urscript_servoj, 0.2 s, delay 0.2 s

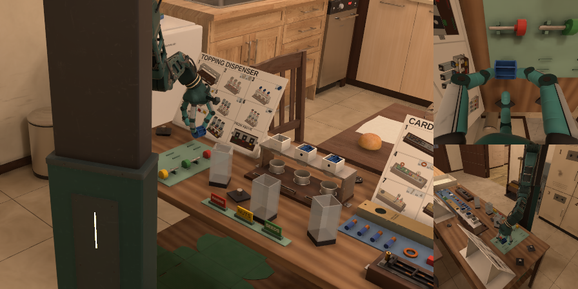R joints -3 27 61 -37 -70 -111, 568 -36 92, 1 0 -100, -53 85 -1, 49, tips 0 -30 153, 25 15 153, -33 19 152. Torso joints 779. Base. Camera -1170 -494 883, 88 19 -43, 24 -97 6
servoj([-0.0553, 0.4780, 1.0580, -0.6480, -1.2180, -1.9415])
rq_move(171)
set_thumb([0.000, -0.030, 0.153])
set_index([0.025, 0.015, 0.153])
set_middle([-0.033, 0.019, 0.152])
set_torso([0.779])
set_base([0.000, 0.000, 0.0000])

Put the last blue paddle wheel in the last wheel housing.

servoj([0.1453, 0.3982, 1.4471, -0.5266, -1.3663, -2.2930])
rq_move(196)
set_thumb([0.000, -0.021, 0.150])
set_index([0.015, 0.009, 0.150])
set_middle([-0.033, 0.019, 0.153])
set_base([0.000, 0.000, -0.0002])
